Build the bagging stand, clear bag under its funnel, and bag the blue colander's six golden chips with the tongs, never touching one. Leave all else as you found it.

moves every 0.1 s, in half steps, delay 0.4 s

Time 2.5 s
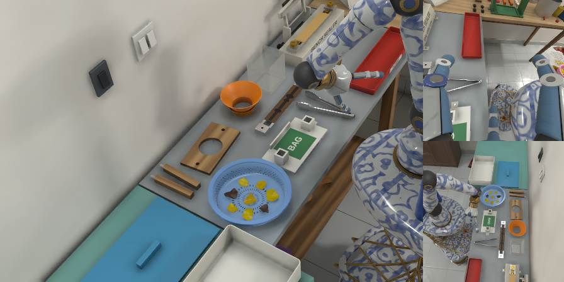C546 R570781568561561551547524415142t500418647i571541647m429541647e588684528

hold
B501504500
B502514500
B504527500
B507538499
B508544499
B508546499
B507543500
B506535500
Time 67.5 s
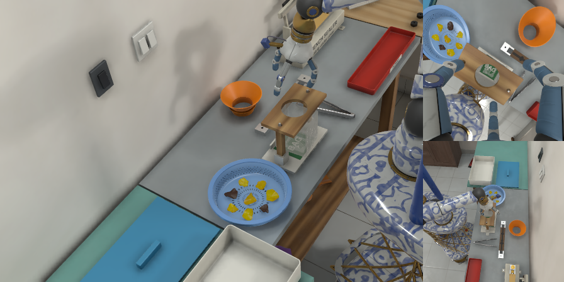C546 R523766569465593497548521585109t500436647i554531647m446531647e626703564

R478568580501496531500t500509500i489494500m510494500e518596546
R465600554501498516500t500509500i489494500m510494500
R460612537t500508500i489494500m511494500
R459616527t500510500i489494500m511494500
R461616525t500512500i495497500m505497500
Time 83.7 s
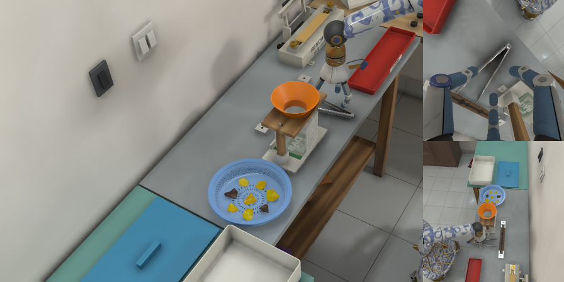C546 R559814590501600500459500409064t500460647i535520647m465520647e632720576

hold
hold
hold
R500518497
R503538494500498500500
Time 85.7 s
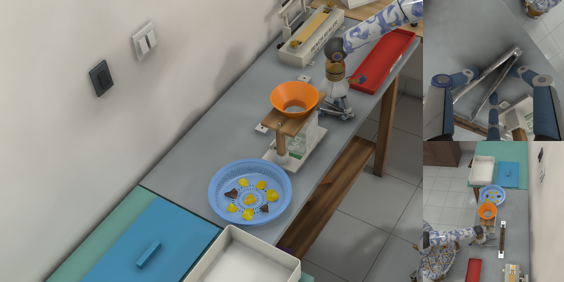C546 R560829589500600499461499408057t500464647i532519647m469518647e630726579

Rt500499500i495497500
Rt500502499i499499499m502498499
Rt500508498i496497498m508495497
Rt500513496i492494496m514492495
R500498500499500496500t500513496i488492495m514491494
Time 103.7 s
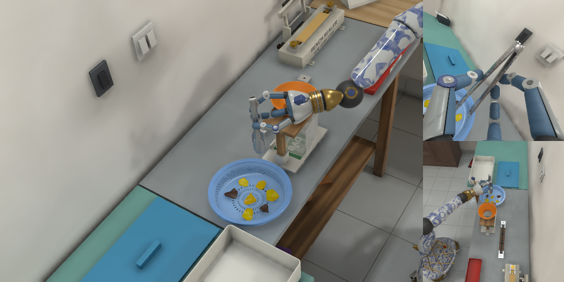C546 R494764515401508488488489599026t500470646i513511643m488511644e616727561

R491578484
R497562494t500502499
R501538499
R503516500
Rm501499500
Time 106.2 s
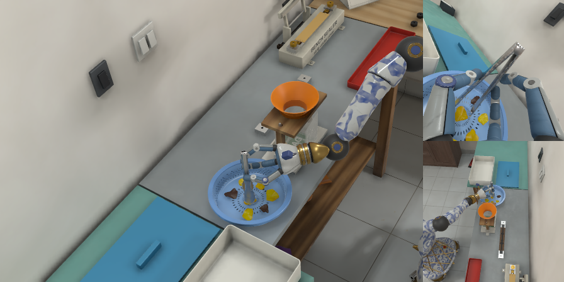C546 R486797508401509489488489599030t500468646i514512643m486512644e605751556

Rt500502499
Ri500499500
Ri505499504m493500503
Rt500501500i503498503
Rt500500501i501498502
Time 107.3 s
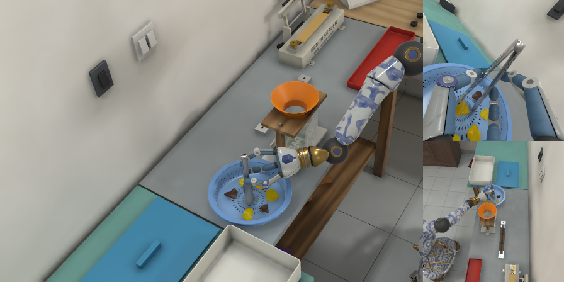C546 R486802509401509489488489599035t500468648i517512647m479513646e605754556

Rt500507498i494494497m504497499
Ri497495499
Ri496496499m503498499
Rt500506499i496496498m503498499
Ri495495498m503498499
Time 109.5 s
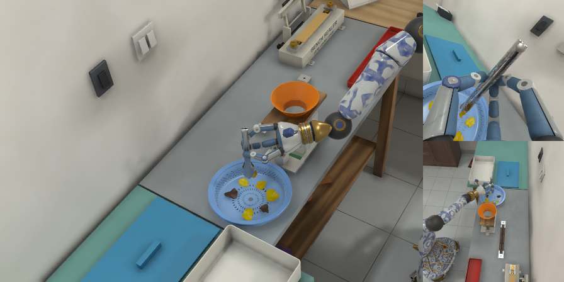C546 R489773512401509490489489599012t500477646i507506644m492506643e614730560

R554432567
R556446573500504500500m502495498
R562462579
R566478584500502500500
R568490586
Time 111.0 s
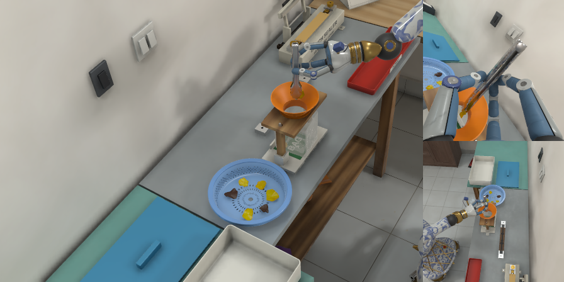C546 R527754559401510497496490599012t500477646i507506644m492505644e657712586

hold
Rt500505498i499496498m500498499
Rt500500499i499500500m501500500
Rt500499500i501500500m499500500
Rt500499500i502501500m498501500
Rt500499500
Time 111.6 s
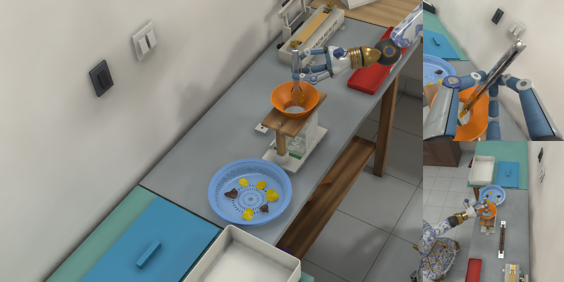C546 R527756559401510497496490599012t500477646i507506644m492505643e657713587

Ri502500500m498500500
Ri502500500
Ri502499500
R500486500t500503499i502499500m499499500
R500462500
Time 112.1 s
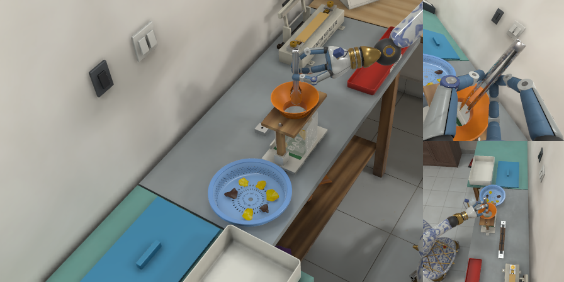C546 R527756559401510497496490599018t500472647i508508644m490507643e657713587

R489446483500506500500t500504499m499498500
R469444455500514500500i502498501
R448458428501524501500t500504499m499498500
R437478414501532501500t500504498e408468391
R432496405501534501500t500504498i501498500m499498500e395498401
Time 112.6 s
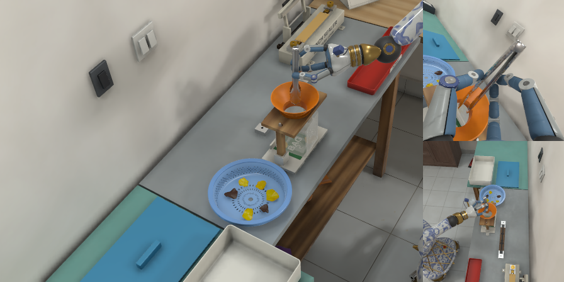C546 R527751559401510498497490599020t500472647i510508644m489507644e658708583

R431512404500532500500i500498500e389526412
R436534409501528499500e390550425
R444560418501522499500i500498499
R453582431500516500500i500498499
R464598446500508500500
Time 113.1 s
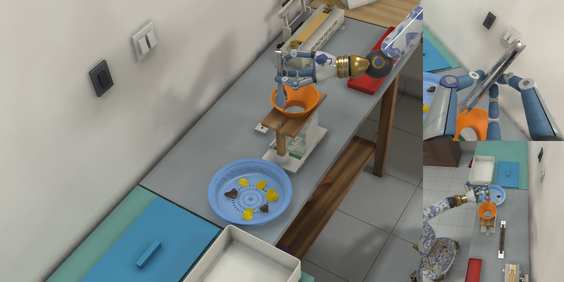C546 R511744540403508521520490597019t500474646i511508645m489507644e634704558

R471606456m500499499
R472610461
R476606465t500503500i499498500
R483600475
R491586484500500500500m500499500
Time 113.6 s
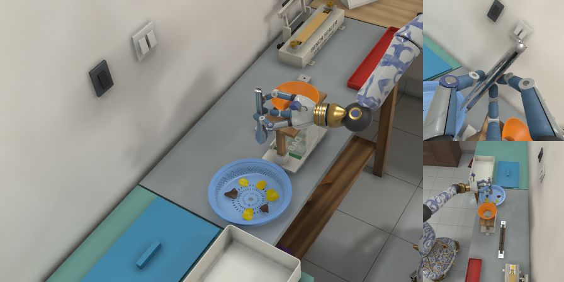C546 R499763522407509535534489593018t500474646i510507644m489506644e612723544

R496566493
R500542500t500502499
R501518501i499498499
hold
hold
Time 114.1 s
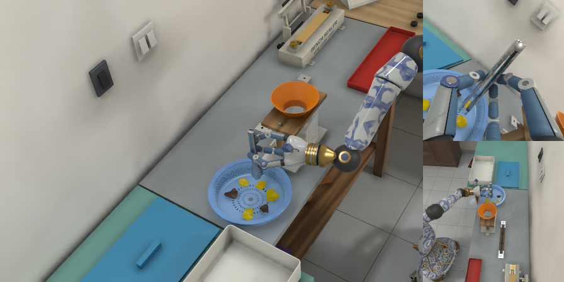C546 R494789515407509535534489593018t500474647i510507645m489506643e603740538

hold
R500498500500510500500t500499499i504501499m496502501
R497498500500518500500t500498499i512504500m490506502
R496500498500520500500t500498499i515505501m487507503
R496500498500520500500i515505502m487506503
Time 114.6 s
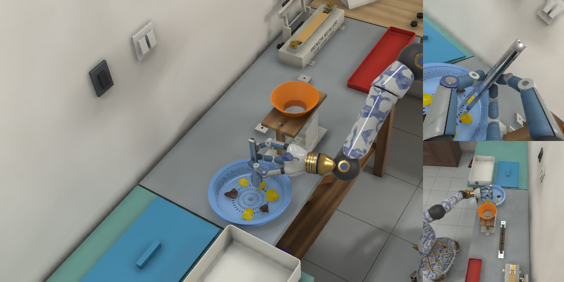C546 R494793515407509535534489593018t500473646i510507645m489506643e602742538

R496498498500522500500t500500499i506501502m495502502
R496498498500522500500t500500501i498499501m502499500
R497498500500522500500i495498500m505497499
R496498501500522500500m505497499
R494498500500522500500
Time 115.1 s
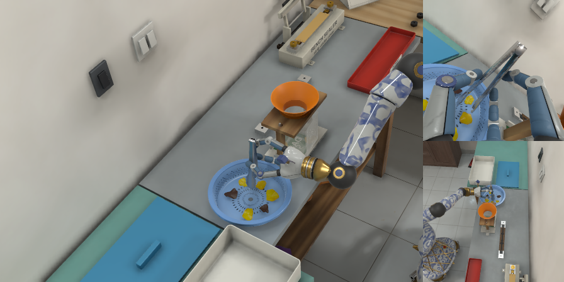C546 R493793515413509549548489587042t500469646i524514645m476514646e600747529

R496500498500520500500
R497500500500520500500
R496498501500520500500t500503499m500499500
R497498500501512499500
hold
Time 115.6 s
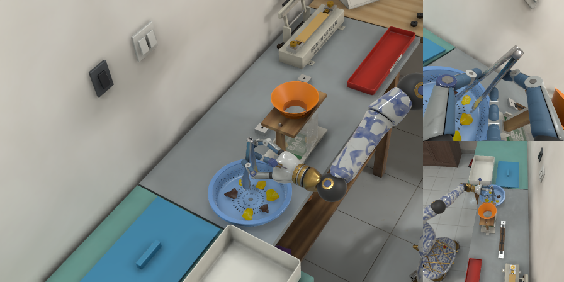C546 R492793516425509566565489575038t500467647i521513646m479513646e599756518

hold
R501500501
hold
hold
R515506508496496498500
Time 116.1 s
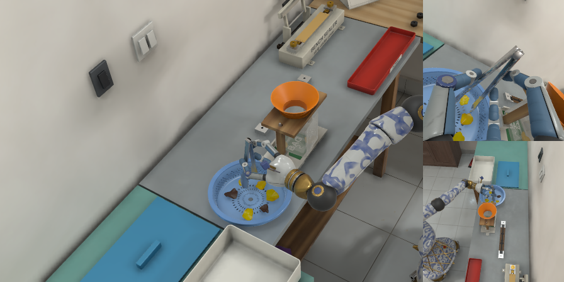C546 R491793516433509573573488568038t500468647i521513646m479513646e599762510

R530512515494490497500
R535516520496488496500
R529520517496490496500
R517526509
R506526503e498516510
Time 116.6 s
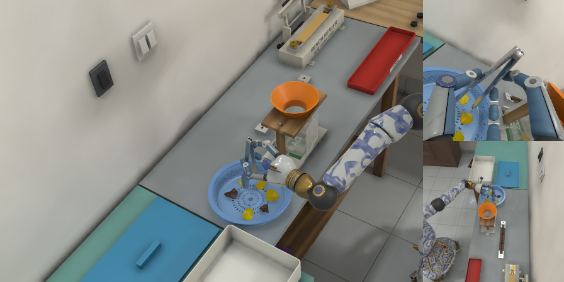C546 R493794517431511572571489570038t500468647i521513646m479513646e599756517

R499524501501500501500
R496520504503502503500
R496512504506502503500
R496508504507500505500
hold
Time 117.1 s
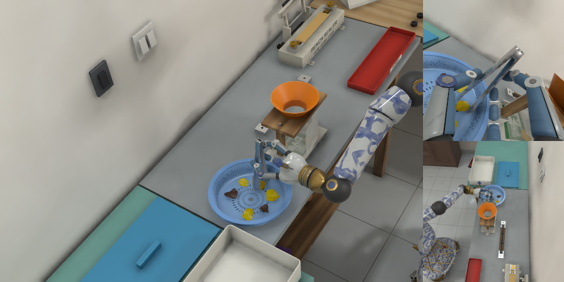C546 R498800519427514567566489574038t500468647i521513646m479513646e599755524

R499500501501500501500
hold
hold
R500500500
Rt500503499i498497499m502497499
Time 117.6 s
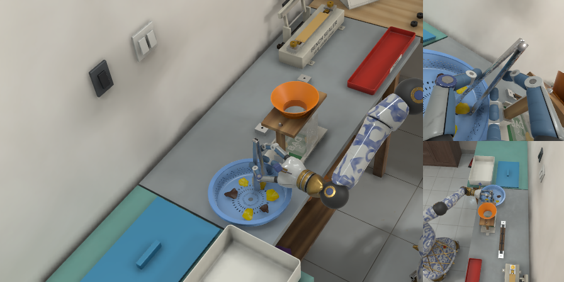C546 R497802521427508568567488573038t500468647i521513646m480513646e598758523

Rt500507498i494494497m506495497
Rt500510497i489492496m510493496
Ri490493496
Rt500509497
Rt500510497i496494498m503496498
Ri497494498m502495499
Rt500510497i498493498
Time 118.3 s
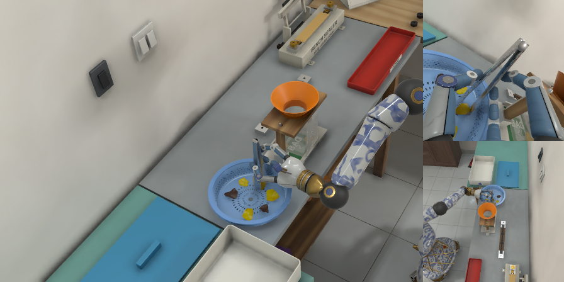C546 R497802521427508568567488573028t500470646i516511645m485510644e598758522

hold
R500496500
R500476500
R501448501i498492498m501494498
R504418504500492500500
R508400512497482500500
R512394522496470498500
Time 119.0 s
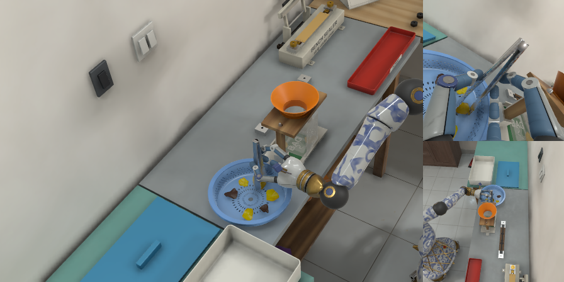C546 R497802520427509568567488573026t500470646i514510644m486510645e598757523

R517396528496458498500
R520398531494452500500i499493498m500494499
R521400532494452500500e585400598
R521400532494452500500e594412590
R525402536494452500500e601422584
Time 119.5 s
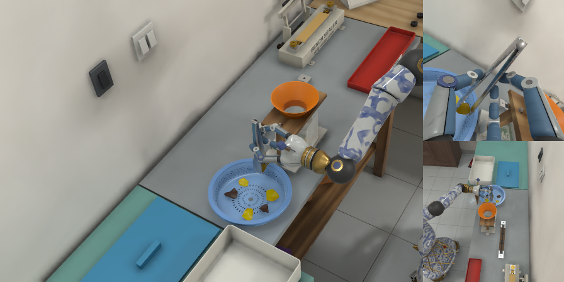C546 R498779523417510555554489583026t500470646i514510645m486509644e606732539

R537410550496454498500m499494499
R552426566497460500500
R565454579497474500500
R571478587497486500500
R573494588
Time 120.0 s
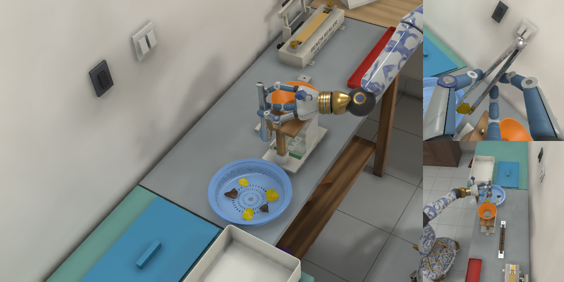C546 R504753531402512515514493599026t500470646i514509645m486509644e631709562

R568506586
R552530566501498501500
R532552541
R513560520
R503552506
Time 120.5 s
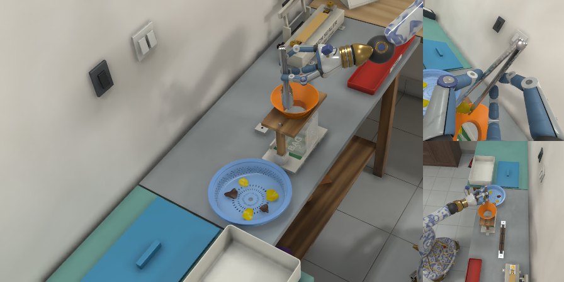C546 R522745551401513499498495600026t500470646i514509644m486509645e656705579

R500530500
Ri500493498m499494499
hold
hold
hold
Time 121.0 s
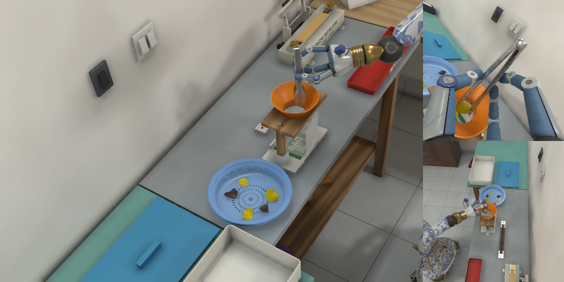C546 R528758559401512498497494600026t500470646i514509644m486509645e658714588

hold
Rt500506499i500496500m500497500
Rt500500501i499500500m501500500
Rt500499500i501500500m499500500
Rt500499499i502501500m498501500
Rt500499499i503501500m497501500
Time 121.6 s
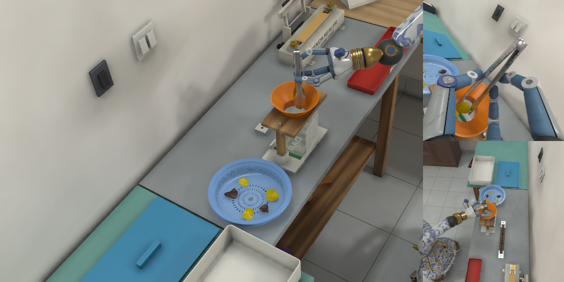C546 R528758559401512498497494600027t500469647i514509644m486509645e658714588

hold
Ri502500500m498500500
hold
Rt500502499
Ri501499500
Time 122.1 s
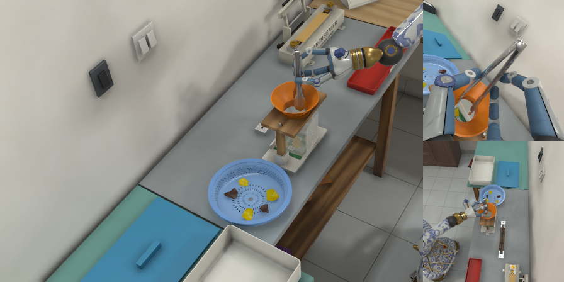C546 R528758559401512498497494600033t500465647i516511645m484511645e658714588

R500486500
R500462500m499498499
R499434496t500503499
R492408488500502500500i501498499
R473418468501508499500
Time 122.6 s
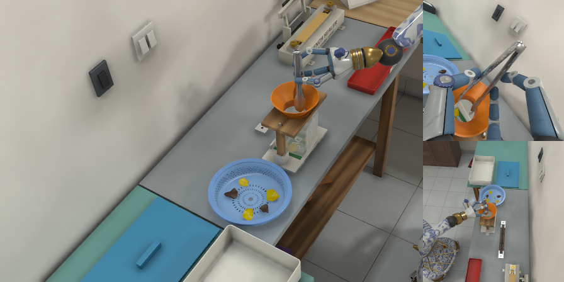C546 R528757559401512498497494600034t500465647i517512645m483512645e658714588

R450452440503514500500
R437494419506518500500t500501500i505501502m496501502e417476416
R436526412506518500500i503501502m497501502e401504431
R443552414504514499500m498501501
R453568416503512500500t500501500i499500500m501500500
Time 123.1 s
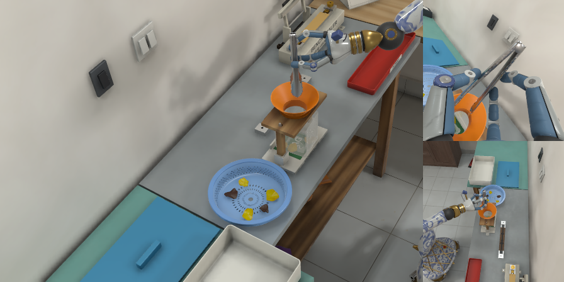C546 R523739552401513503502493600034t500466646i517511644m482511644e656700573

R462580418503508500500
R472588420
R479590424
R482590424
R481590426
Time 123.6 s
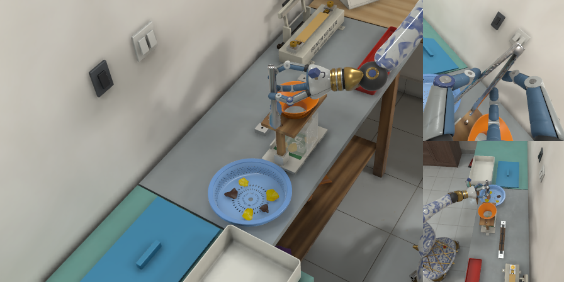C546 R508752531402512515514490599038t500465647i520513646m480513646e631707559

R481590426i501499500m500499500
R484588436
R489586456
R495578477
R500564492
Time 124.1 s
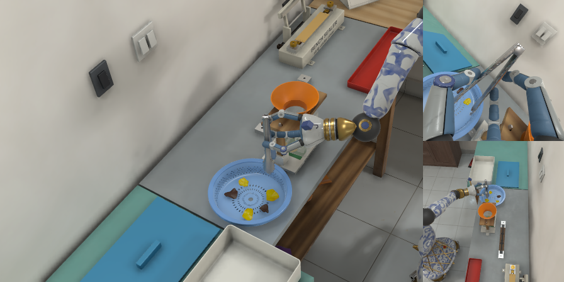C546 R503776510402512515514489598038t500465647i519513645m480513646e612725549

R501542499
hold
hold
R501498501
hold
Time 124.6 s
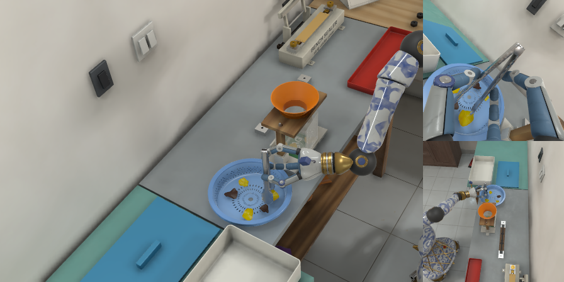C546 R501795504402512515514490598039t500465647i520513646m480513646e605738544

hold
R506502516e504502516
R514508530500502500500e506502524
R513516532501502501500
R509524522
R505528512
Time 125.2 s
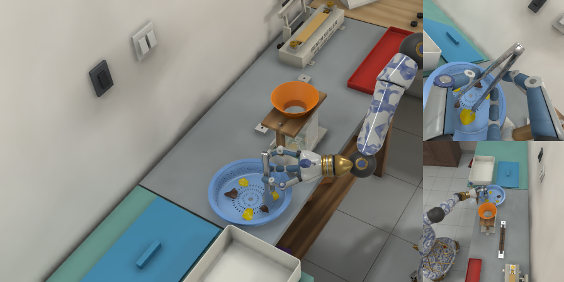C546 R502795505402512515514489598039t500465647i520513646m480513646e605739545

R503526506
R501516501
hold
hold
R500500500m499499500
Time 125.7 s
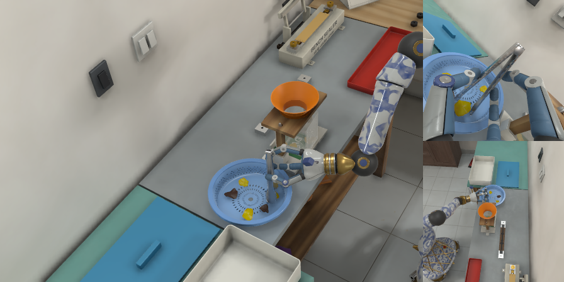C546 R504801510402511516515489598039t500465647i520513646m480513646e605742548

Rt500503499i498498499m501498499
Rt500507499i494496498m505495498
Rt500510497i490494496m509494496
hold
Rt500509497i493494497m507495497
Ri496494498m504495498
Rt500509498
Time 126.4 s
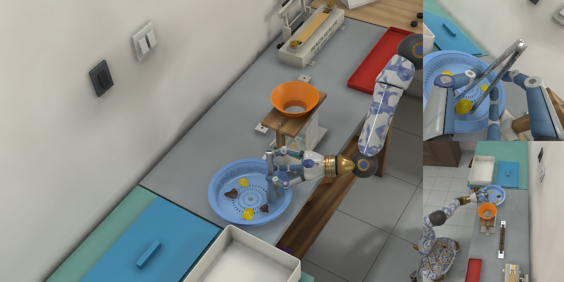C546 R504802510402511516515489598032t500468646i517511645m483511645e605742548

Rm503494499
hold
Ri498493498m502494498
R500502500
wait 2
R500476500
R500448500
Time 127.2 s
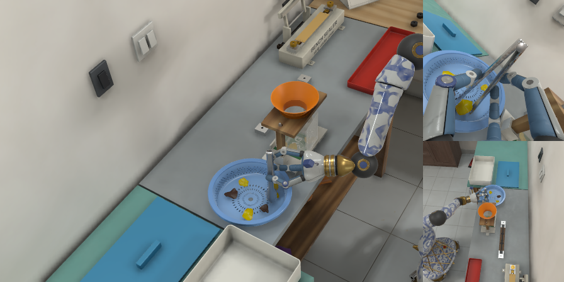C546 R504802510402511516515489598028t500468646i515510644m486510644e604742548

R500416503t500510497i498493499m501494499
R500398506
R501388516500496500500
R500388527499494499500
R500390541497490500500
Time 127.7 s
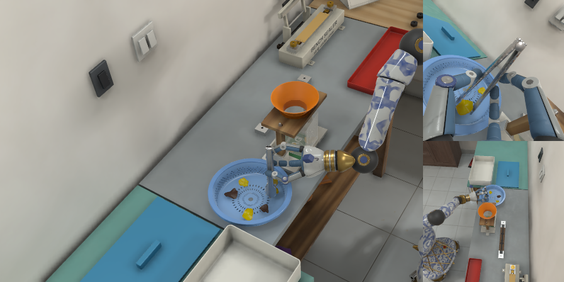C546 R504792510402511516515489598028t500468647i515510644m486510644e607735549

R501396551497488500500e566436542
R504402564497486500500i499493498m500493499
R510408573497486500500
R525424580497488500500
R542440587499490501500t500509497i495496497m506496497
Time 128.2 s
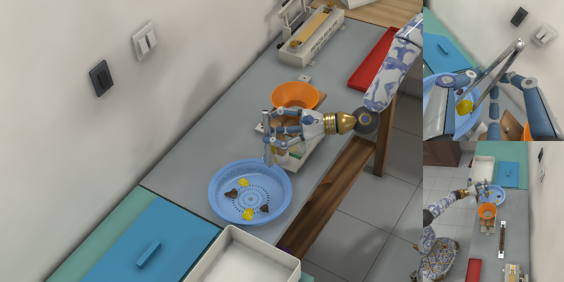C546 R504764519401512510508490599028t500468647i514510645m486510645e621715556

R556462590
R567480591500496500500
R573494588i496495497m503495497
R571504584
R554528565
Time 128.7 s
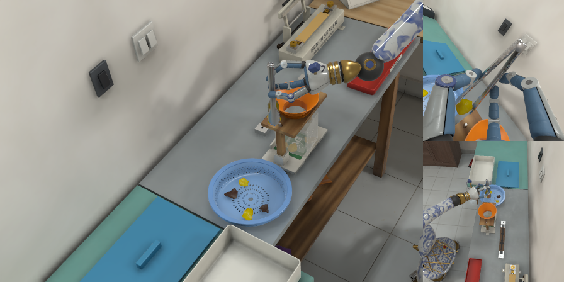C546 R512746540401512500499492600028t500468646i513510644m487510645e643704568

R531552540
R513560518
R504552504
R500530500
hold
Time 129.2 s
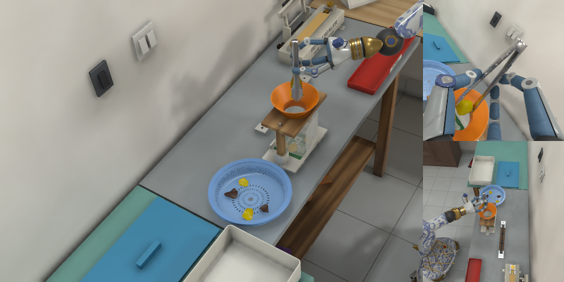C546 R528750558401513499498492600027t500468646i513510644m487510644e659706582

hold
hold
Rt500504499i498498499m502498499
Rt500499500i499500500m501500500
Ri501500500m499500500
Rt500499500i502500500m498501500
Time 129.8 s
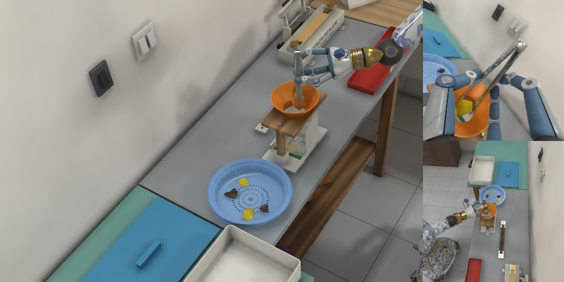C546 R528757559401513499498492600027t500468646i513510644m487510644e657711585

R500486500i502500500m498500500
R500464500m499500500
R499436496500502500500
R495410491500504500500t500502499
R479416471500510500500i501499500
R456446440501520501500e451444396
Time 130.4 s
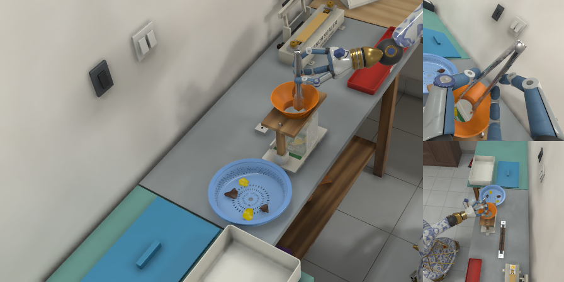C546 R528756559401513499498492600032t500464647i513512644m486512644e658709584

R437482417503530500500m499499500e414466392
R432512411503534500500t500503500m499498500
R434534414503532500500
R436552418503528500500
R437566425503524497500
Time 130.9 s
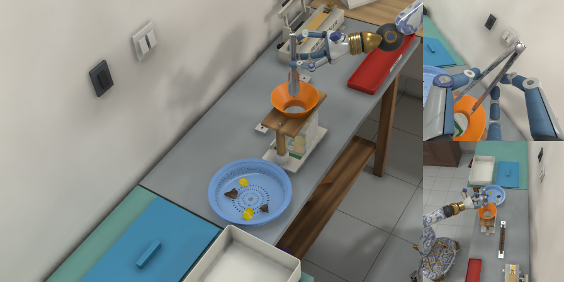C546 R521738551401512509508491599032t500465646i514512644m486512644e651696563

R441580435503520497500t500502499
R444592445501512499500i501498500
R448600458501506501500m500499499
R452602468
R453606470
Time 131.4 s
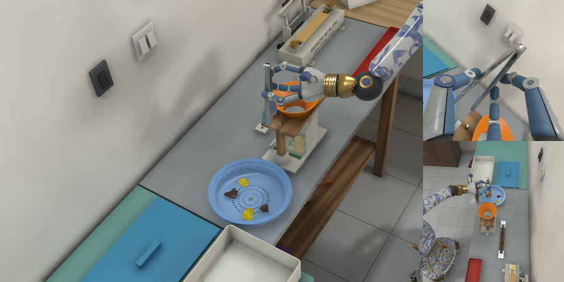C546 R504749531407512534533489594031t500466647i514512644m485511644e622709547

R463604474m500499500
R477596483e465578483
R489582491
R496566496
R500544500i500499499
